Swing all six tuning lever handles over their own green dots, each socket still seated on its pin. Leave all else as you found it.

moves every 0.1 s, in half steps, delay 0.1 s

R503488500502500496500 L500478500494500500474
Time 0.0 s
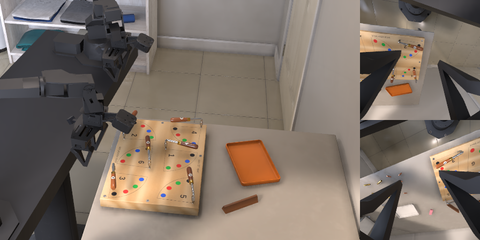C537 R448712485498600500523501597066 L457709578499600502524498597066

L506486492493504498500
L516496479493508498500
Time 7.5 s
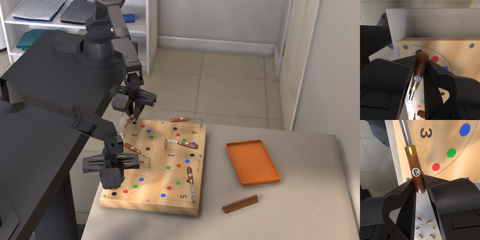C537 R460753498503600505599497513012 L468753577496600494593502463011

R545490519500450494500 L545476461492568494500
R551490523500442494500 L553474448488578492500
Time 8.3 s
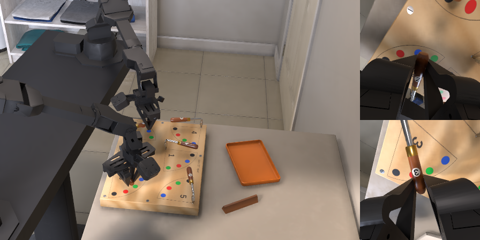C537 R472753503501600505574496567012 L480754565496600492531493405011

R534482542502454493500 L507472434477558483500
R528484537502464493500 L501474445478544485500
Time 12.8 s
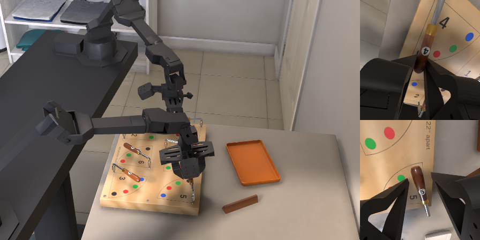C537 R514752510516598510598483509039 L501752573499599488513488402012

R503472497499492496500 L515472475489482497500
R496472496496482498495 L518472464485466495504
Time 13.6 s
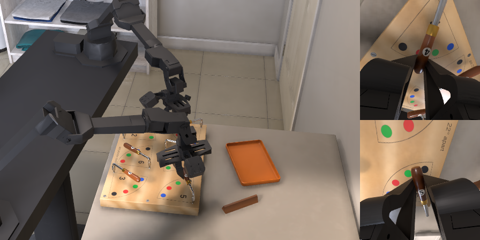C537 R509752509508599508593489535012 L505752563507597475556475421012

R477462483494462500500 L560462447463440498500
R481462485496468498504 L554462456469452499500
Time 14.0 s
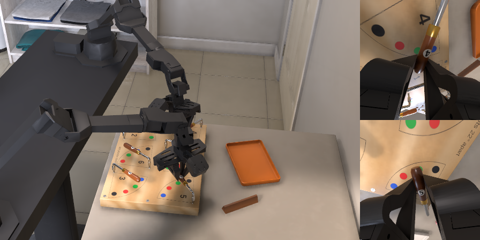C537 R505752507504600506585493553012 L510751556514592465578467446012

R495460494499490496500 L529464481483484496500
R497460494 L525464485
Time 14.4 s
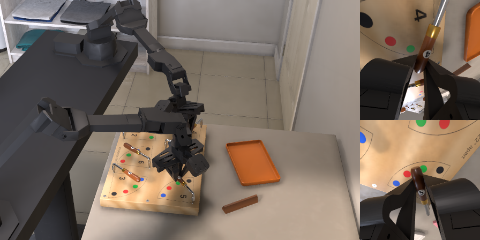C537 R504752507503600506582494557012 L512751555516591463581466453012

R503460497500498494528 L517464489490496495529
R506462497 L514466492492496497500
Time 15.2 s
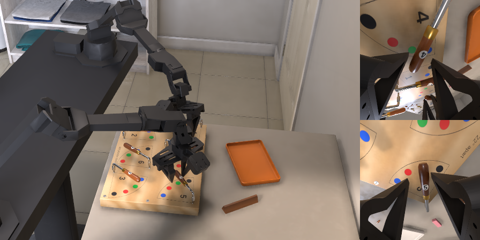C537 R504750506503600506581494559040 L511752556514593465582470452041

R530376586510462464500 L469362528501510499500
R537386629510452452500 L457354542507512502500
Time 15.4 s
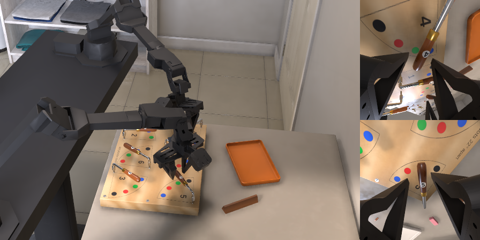C537 R506745508505600507577491563040 L510747559513593467582471451041

R540418659512446445500 L447356557513514505500
R541450669514444444500 L441364568518514508500
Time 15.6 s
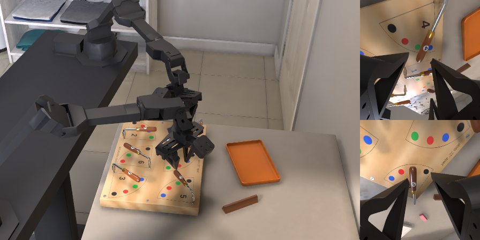C537 R508740517514598510567483572040 L507739563510595470581475448041

R546488645511450449500 L442376570518514508500
R549524610509460459500 L446388566517512506500
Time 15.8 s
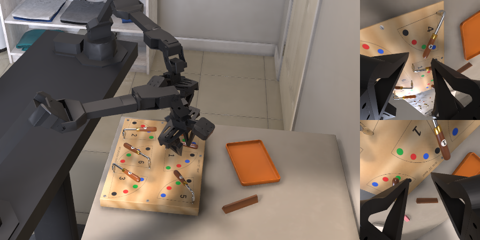C537 R511738531526595517551472581040 L502731568506597476580481443041

R547538568504472469500 L457404556513510505500
R541532541504482478500 L464418547507508502500
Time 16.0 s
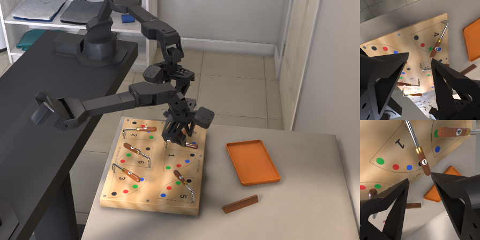C537 R514743539532592521539467586040 L499726574502598483579488440041

R532514525502488485500 L475434532
R522498518502492487500 L485446519497504497500
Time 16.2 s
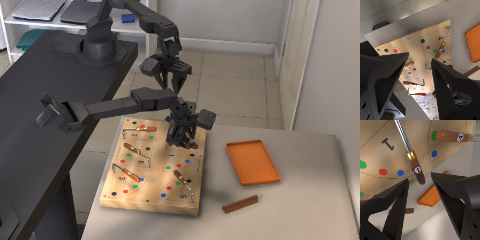C537 R516748541535591523534465587040 L496723577500599486578491439041

R515484516 L490454509
R512476513 L493458504494504497500
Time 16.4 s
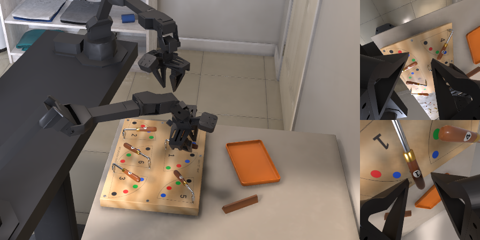C537 R517750541536591523532465588040 L495721579500599487578492438041

hold
hold
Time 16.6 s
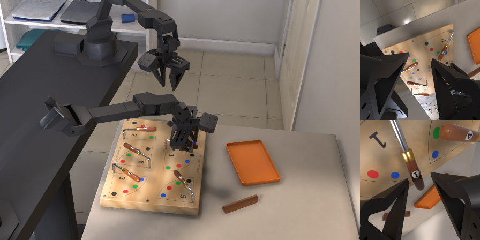C537 R517750542536590523532465588040 L495721579499599488578493438041

R507472510502498493484
R507472510502498493470
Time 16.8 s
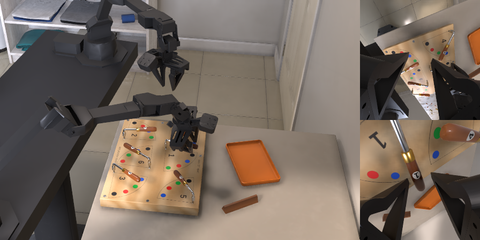C537 R517750542536590523532465588040 L495721579499599488578493437041

hold
R505472509503498494500
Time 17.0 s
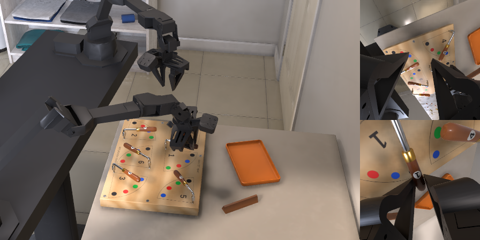C537 R518750541536590523532465588015 L495721579499599488578494437041

R501472501504506499500
R497472494507514505500
R490470480508530514490
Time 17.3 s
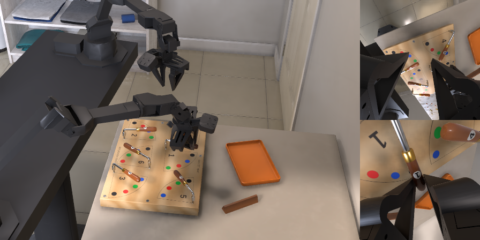C537 R517750541536591522533465588015 L495721579499599488578493437041

R483468470510544520500
R471466459510558529500
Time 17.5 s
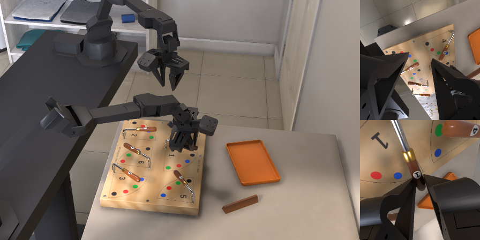C537 R517751540534592521542465584014 L495721579499599488578493437041

R460470450510568534500
R448470450508574539500
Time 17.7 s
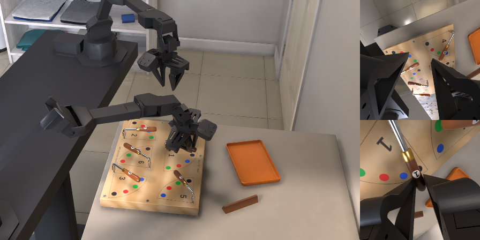C537 R515751536529594518558467575014 L495721579499599488578493437041

R442468455507578537500
R436466463506580536500
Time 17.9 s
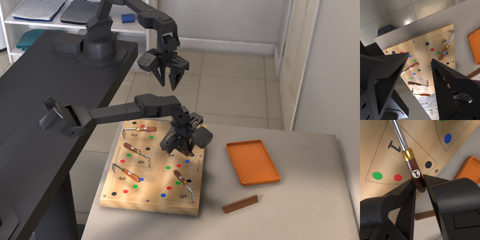C537 R511751532522597515576474560013 L495721579499599488578493437041

R433464472503582533500
R436462480502578526500
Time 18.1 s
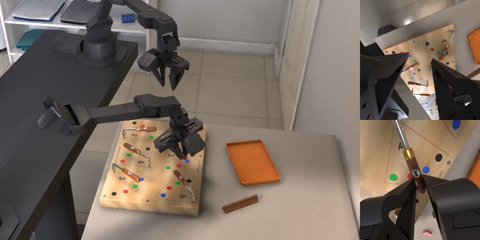C537 R506752529514598511590483541012 L495721579499599488578493437041

R440462488502570520500
R451460497502556511500
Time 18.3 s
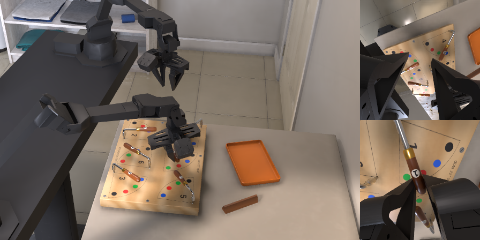C537 R501752527508599508598491520012 L495721579499599488578493437041

R462460500503544506500
R474460502503528503500
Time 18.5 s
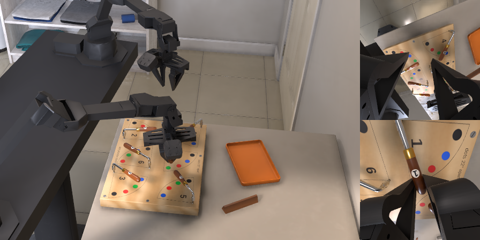C537 R497752526505600507600495504012 L495721579499599488578493437041

R484460504503518500500
hold
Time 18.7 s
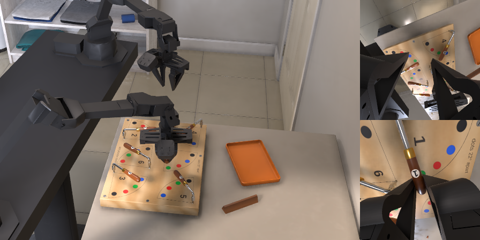C537 R495752526503600506600497497012 L495721579499599488578493437041

hold
hold
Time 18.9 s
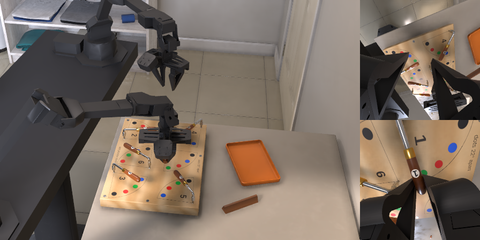C537 R495752526503600506600497495012 L495721579499599488578493437041

R498460504503502494528
R503460503
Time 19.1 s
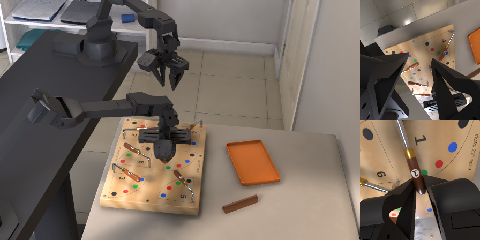C537 R495752526503600506600498495018 L495721579499599488578493437041

R510460505
R515458505
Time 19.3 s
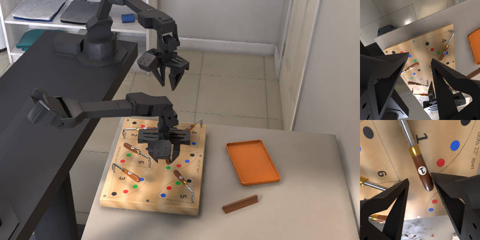C537 R494753526502600506600498494040 L495721579499599488578493437041

R518446505505498490500
R518430502
